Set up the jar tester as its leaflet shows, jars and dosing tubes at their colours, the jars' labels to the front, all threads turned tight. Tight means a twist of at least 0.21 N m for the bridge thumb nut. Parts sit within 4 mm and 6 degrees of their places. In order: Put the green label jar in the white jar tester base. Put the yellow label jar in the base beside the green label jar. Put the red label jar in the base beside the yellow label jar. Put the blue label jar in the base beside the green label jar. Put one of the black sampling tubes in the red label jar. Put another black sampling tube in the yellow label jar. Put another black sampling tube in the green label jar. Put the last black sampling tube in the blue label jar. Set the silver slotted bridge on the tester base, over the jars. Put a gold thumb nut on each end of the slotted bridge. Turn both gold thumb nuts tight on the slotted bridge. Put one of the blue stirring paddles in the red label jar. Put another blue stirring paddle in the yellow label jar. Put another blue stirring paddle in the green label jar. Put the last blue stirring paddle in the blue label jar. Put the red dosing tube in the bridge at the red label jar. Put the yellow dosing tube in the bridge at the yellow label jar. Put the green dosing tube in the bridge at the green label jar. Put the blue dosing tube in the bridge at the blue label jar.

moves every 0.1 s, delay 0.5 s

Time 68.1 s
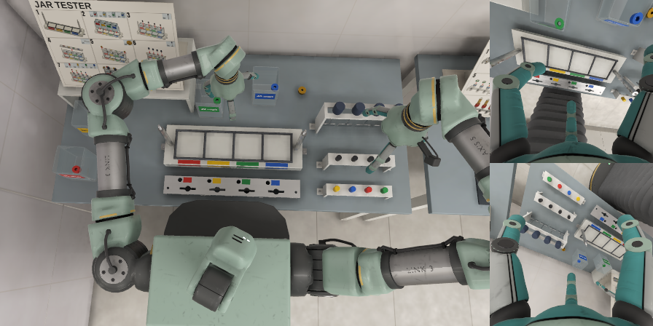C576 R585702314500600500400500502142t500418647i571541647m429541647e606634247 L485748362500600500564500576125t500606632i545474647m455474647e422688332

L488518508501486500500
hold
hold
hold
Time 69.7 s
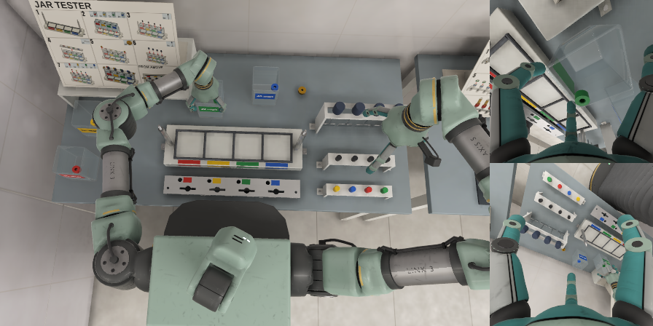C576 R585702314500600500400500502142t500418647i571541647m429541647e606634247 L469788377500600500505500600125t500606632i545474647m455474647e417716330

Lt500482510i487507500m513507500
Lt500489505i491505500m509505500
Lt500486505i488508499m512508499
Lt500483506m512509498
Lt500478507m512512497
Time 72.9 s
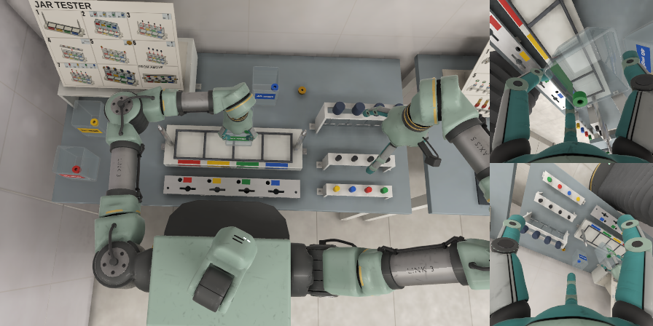C576 R585702314500600500400500502142t500418647i571541647m429541647e606634247 L499771341500600501504499600095t500586644i531476648m467478648e429710333

hold
L500500500501501501500
L501502500501502501500
L501505500501502501500
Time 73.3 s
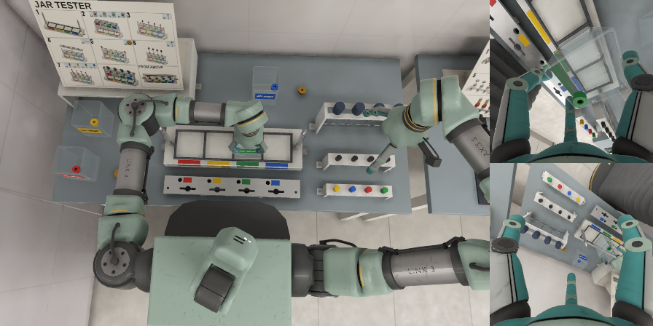C576 R585702314500600500400500502142t500418647i571541647m429541647e606633247 L504772335500600501503499600095t500586644i531476648m467478648e433712333

L499507500
L498509499
L498508499
L499505499
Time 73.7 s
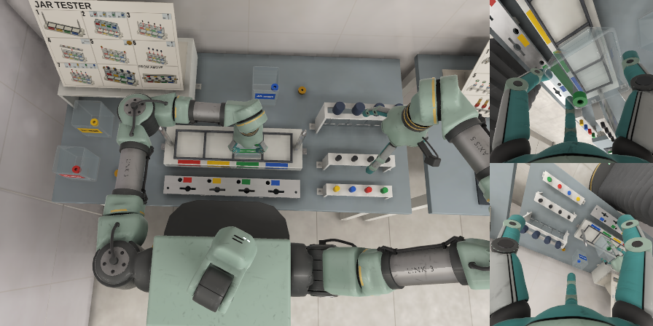C576 R585702314500600500400500502142t500418647i571541647m429541647e606634247 L504773335499600501504499600095t500586644i531476648m467478648e434712333

hold
hold
Lt500496503i511494500m489494500
Lt500508497i515493500m485492500
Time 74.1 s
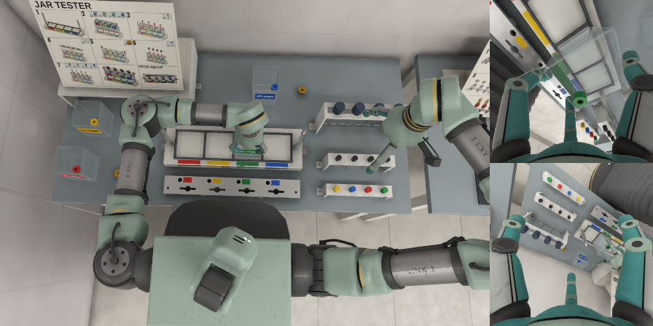C576 R585702314500600500400500502142t500418647i571541647m429541647e606634247 L504776335499600501505499600095t500586644i531476648m467478648e434714333

Lt500511495i517494500m483493500
Lt500517490i516496498m484494498
L499500499t500511493i504500499m496500499
Lt500505497i498503499m503502499
Lt500497502m506504499
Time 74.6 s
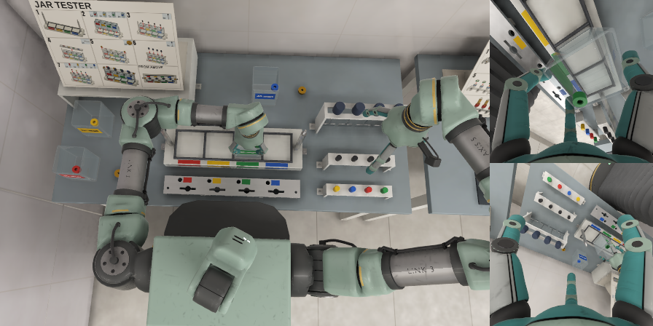C576 R585702314500600500400500502142t500418647i571541647m429541647e606634247 L504777336499600501505499600099t500586644i534473648m464475648e434715332

Lt500494504i497503500m505503500
Lt500494504
Lt500495502i499502499
Lt500497501
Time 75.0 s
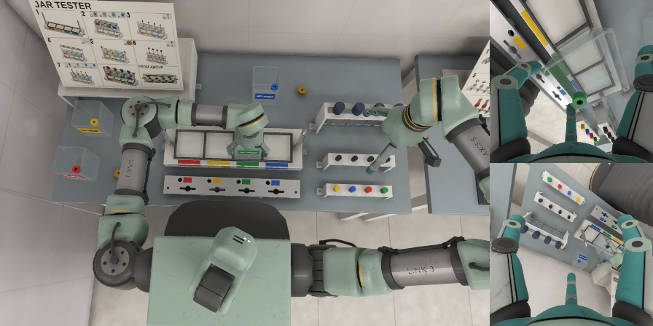C576 R585702314500600500400500502142t500418647i571541647m429541647e606634247 L504777336499600501505499600131t500602636i549469647m449470647e434715332

hold
Li499502500
L498496499i499503500
L494483499t500501500
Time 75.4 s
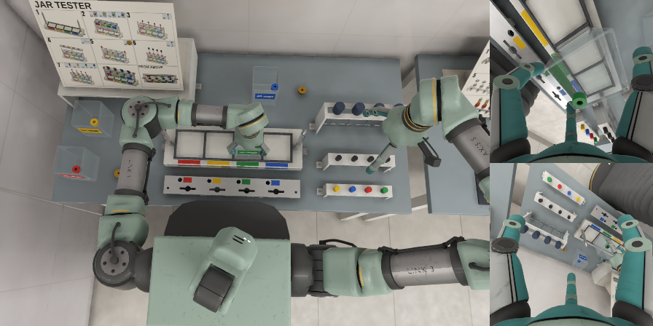C576 R585702314500600500400500502142t500418647i571541647m429541647e606634247 L504777336499600501505499600118t500595640i546473647m455473647e434715332

L487470499
L465467500t500501500i499501501
L443474498i500500501
L426482499i500499500
L421484499499500500500i501498500
L420487500
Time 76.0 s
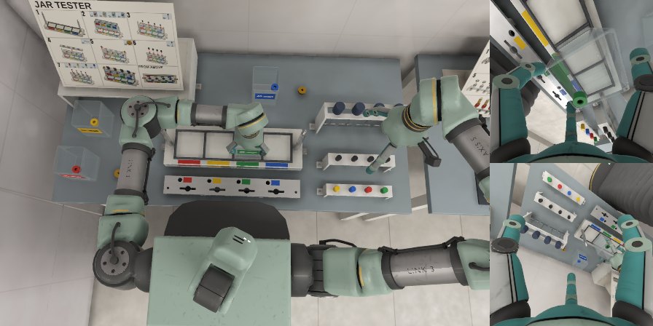C576 R585702314500600500400500502142t500418647i571541647m429541647e606634247 L503774336499600501505499600117t500595640i545475646m455473647e432712333

L420489502
L421493504e429493465
L421497507e433495460
L421502510e439497457
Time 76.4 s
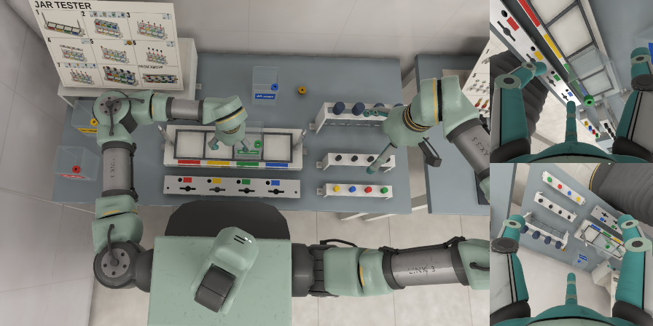C576 R585702314500600500400500502142t500418647i571541647m429541647e606633247 L483766336499600502505498600117t500596640i545475647m455473647e409706330

L421505514e448497457
L422509516
L423510517500499500500
L423512518500499500500
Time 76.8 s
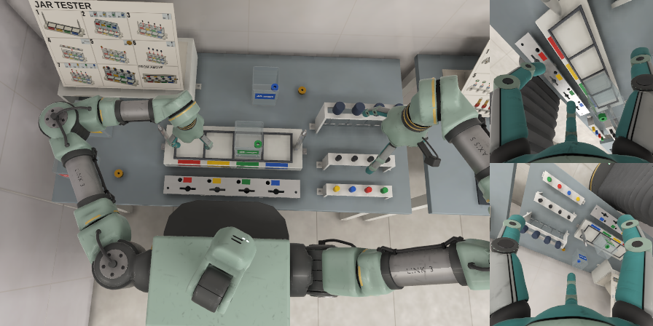C576 R585702314500600500400500502142t500418647i571541647m429541647e606634247 L454762337500600501505499600118t500596640i545474647m455473647e383703318

L423512517
L423512517
L424511517
L424512518
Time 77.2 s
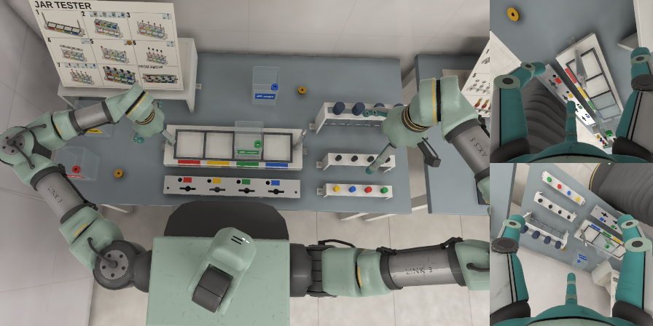C576 R585702314500600500400500502142t500418647i571541647m429541647e606634247 L429764341500600501505499600118t500596640i545474647m455473647e368702305

L425512517500500500500
L434510516
L447507512
L469504507
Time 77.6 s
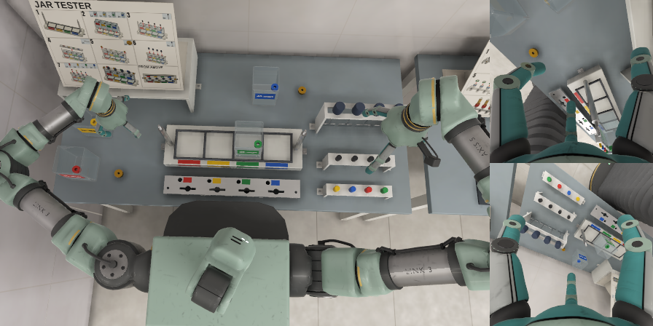C576 R585702314500600500400500502142t500418647i571541647m429541647e606634247 L401769348500600500504500600118t500596640i545474647m455473647e358703292

L487501502
hold
hold
hold
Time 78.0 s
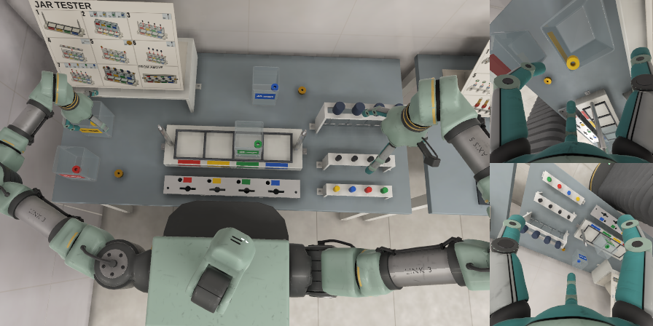C576 R585702314500600500400500502142t500418647i571541647m429541647e606634247 L373774355501600500504500600118t500596640i545474647m455473647e355704287

hold
L501498500
L502498500
hold
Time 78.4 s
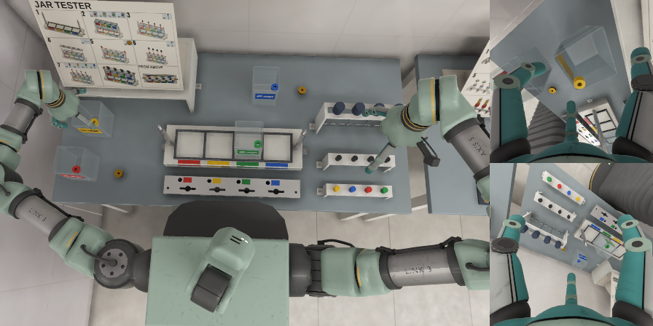C576 R585702314500600500400500502142t500418647i571541647m429541647e606634247 L365775357500600500504500600118t500596640i545474647m455473647e355704287

hold
hold
L501507498
L501515497
L500522497
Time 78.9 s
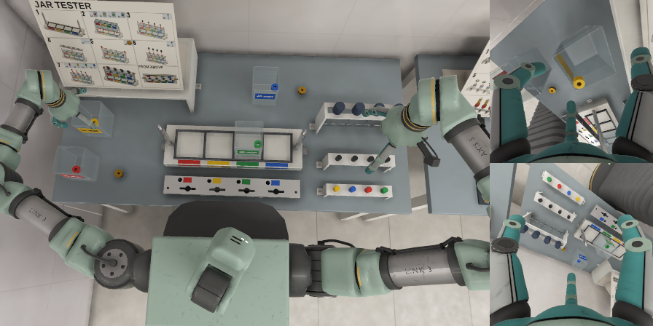C576 R585702314500600500400500502142t500418647i571541647m429541647e606634247 L365775357500600500504500600118t500596640i545474647m455473647e355704288

L500522498
L500522499
L501520499
L501513499
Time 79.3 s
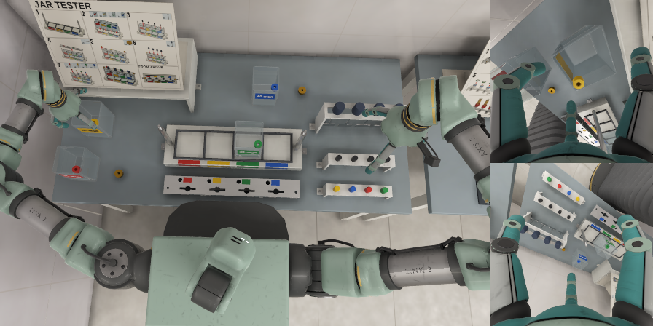C576 R585702314500600500400500502142t500418647i571541647m429541647e606634247 L366778357500600500504500600118t500596640i545474647m455473647e355705288

hold
Lt500502499
Lt500502499
Lt500501500
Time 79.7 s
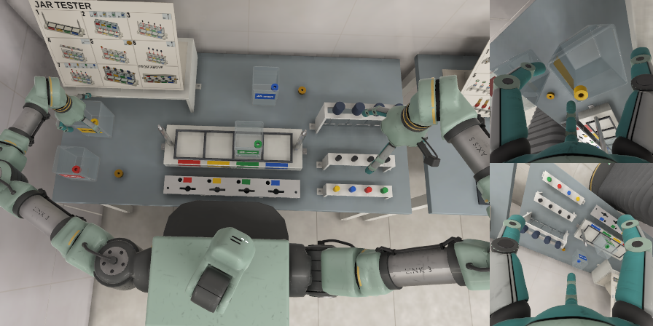C576 R585702314500600500400500502142t500418647i571541647m429541647e606634247 L366786356500600500504500600118t500596640i545474647m455473647e356709289

L500501500t500493504i492505499m508505499
Lt500485507i486508500m513508500
Lt500490504m513508500
Li490506500m510506500
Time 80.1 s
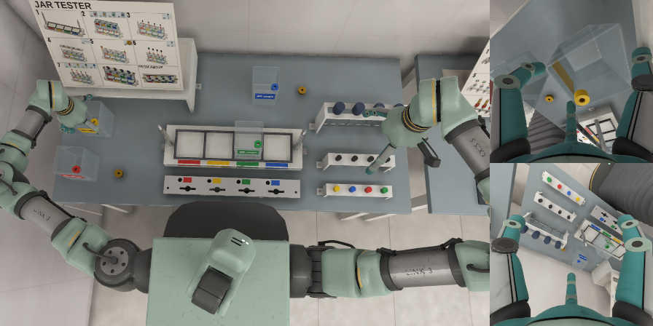C576 R585702314500600500400500502142t500418647i571541647m429541647e606634247 L366787356500600502504498600119t500597640i545474647m455473647e356710288

Li488507499m508505500
Li488508498m509506499
Lt500492503i487509497m510508498
Lt500490504i490509497m509508498
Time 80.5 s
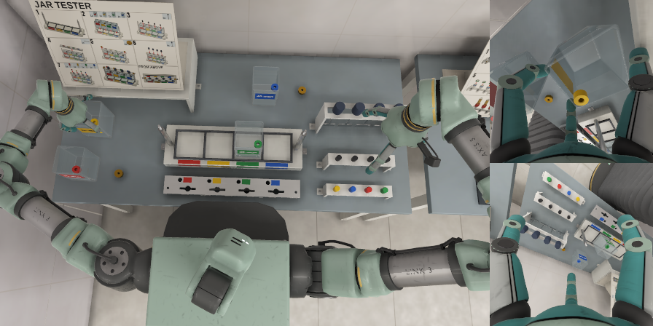C576 R585702314500600500400500502142t500418647i571541647m429541647e606634247 L366787357500600503504497600104t500594641i537478647m463478647e356710288

Lt500490504i494508497
Li498507497m504506498
Li502506497m500505498
hold
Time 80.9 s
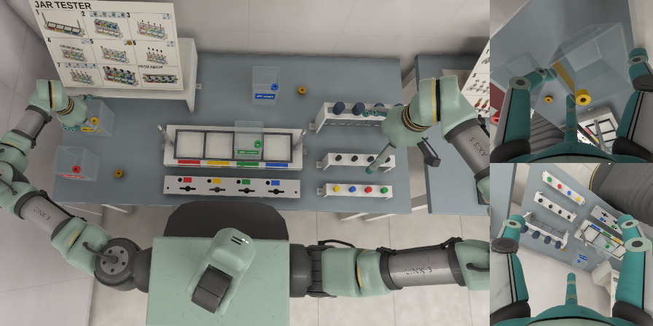C576 R585702314500600500400500502142t500418647i571541647m429541647e606634247 L366787357500600502504498600089t500594640i526483647m472483647e356710288

hold
hold
L500490498
L501480498
L501472499
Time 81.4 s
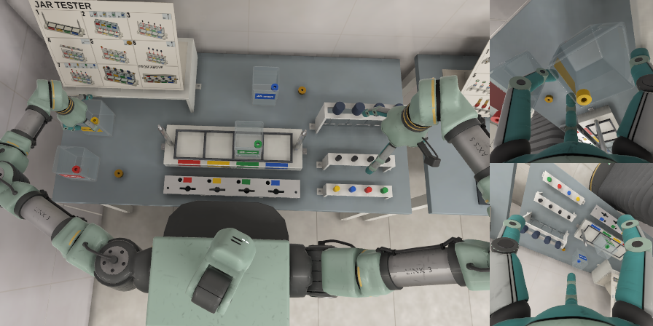C576 R585702314500600500400500502142t500418647i571541647m429541647e606634247 L366787357500600502504498600088t500594639i527484645m474484646e356710288

L501471499
L500479498
L501488498
L501495499
hold
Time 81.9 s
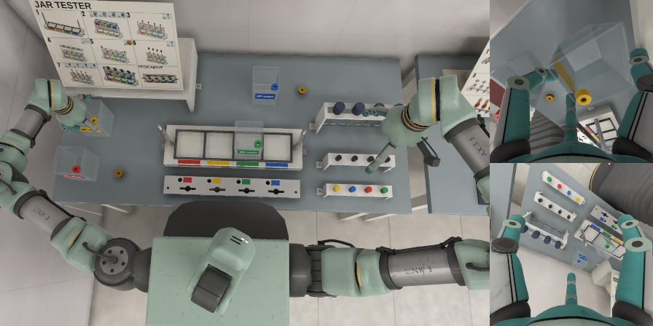C576 R585702314500600500400500502142t500418647i571541647m429541647e606634247 L365785356500600501504499600088t500593640i527484645m474484646e356709288

hold
L507481499
L517465498
L538459499
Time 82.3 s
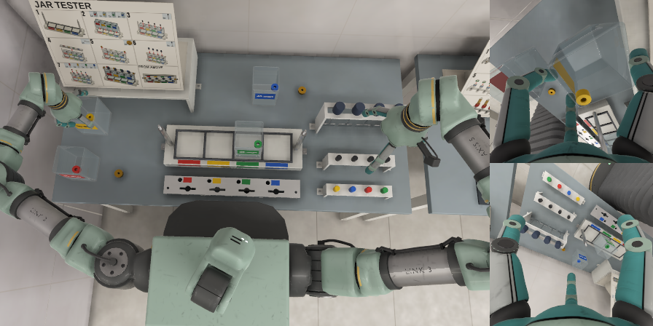C576 R585702314500600500400500502142t500418647i571541647m429541647e606634247 L366778356500600500504500600088t500593640i527484645m474484646e355705287

L558466498e508485515
L572474499
L576477499
L576480500500499500500
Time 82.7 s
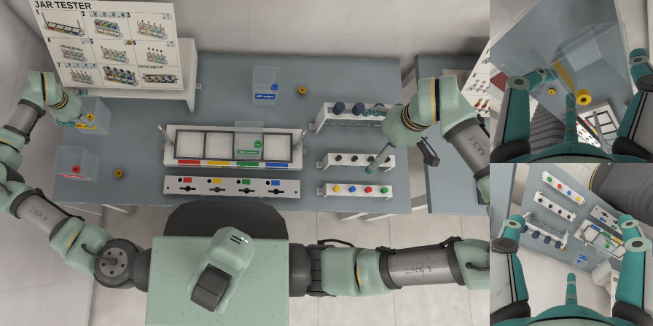C576 R585702314500600500400500502142t500418647i571541647m429541647e606634247 L366777356500600500504500600088t500593640i527484645m474484646e355705288

L575480499
L575479499
L576479499
L576481498
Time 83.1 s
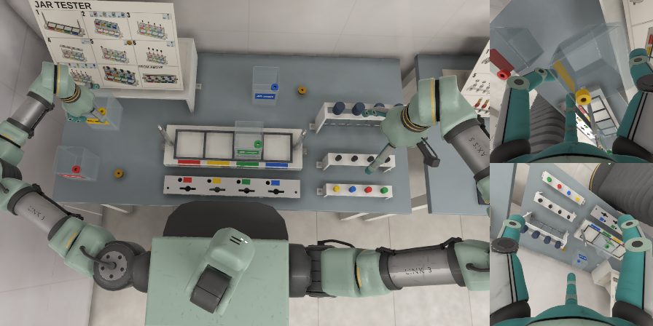C576 R585701314500600500400500502142t500418647i571541647m429541647e606634247 L384764356500600500504500600088t500593640i527484645m474484646e357699291

L575486497
L573499493
L570514487
L565525475
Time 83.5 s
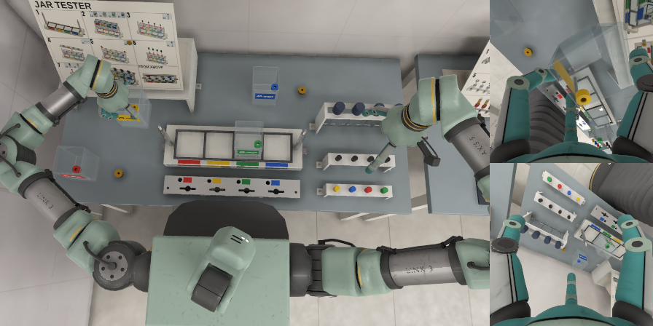C576 R585702314500600500400500502142t500418647i571541647m429541647e606634247 L415757357499600500503500600088t500593640i527484645m474484646e369697306

L561527466
L558528460
L556528459
L549525464
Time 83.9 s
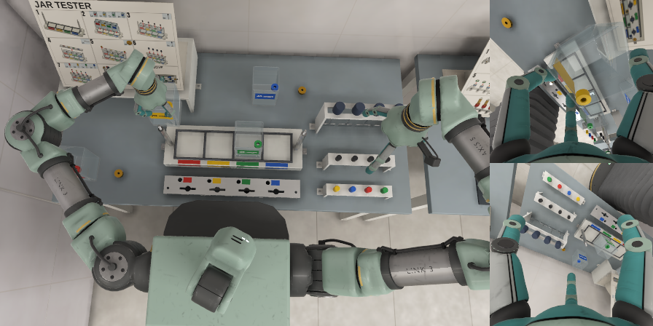C576 R585702314500600500400500502142t500418647i571541647m429541647e606634247 L442754356499600500503500600088t500593640i527484645m474484646e385697319

L539520471
L523511483
L509504492
hold
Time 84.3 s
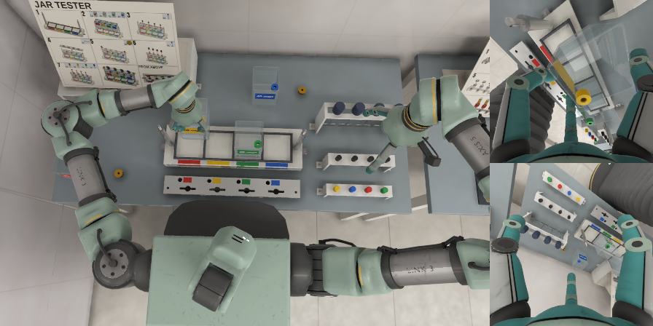C576 R585702314500600500400500502142t500418647i571541647m429541647e606634247 L465765344499600500503500600088t500593640i527484645m474484646e399707326

hold
hold
hold
hold
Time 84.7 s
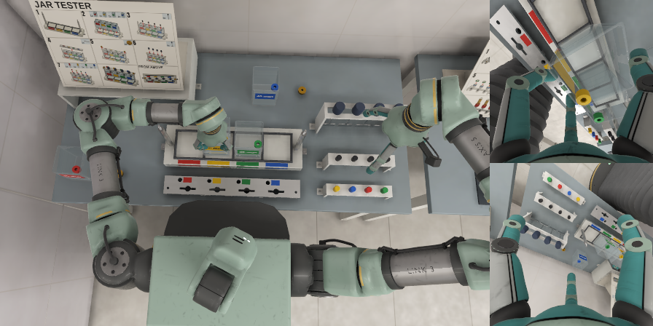C576 R585702314500600500400500502142t500418647i571541647m429541647e606634247 L478772335499600500503500600088t500593640i527484645m474484646e408712329

L499498499501500500500
L498498499
hold
hold
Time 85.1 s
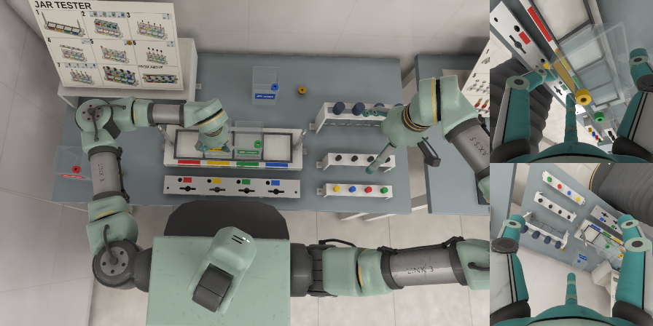C576 R585702314500600500400500502142t500418647i571541647m429541647e606634247 L478772335500600500503500600088t500593640i527484645m474484646e408712329

hold
hold
L499501498502500500500
L500503498503500499500
